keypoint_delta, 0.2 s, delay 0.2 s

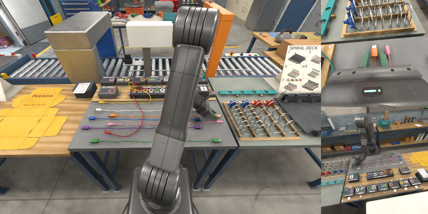R 308 584 521, 76 64 1, 1 0 -100, 28. Base. Head 0 45. Camera 1452, 0 71 71, 100 0 0

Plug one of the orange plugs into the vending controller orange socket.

R501501500499499472499499527
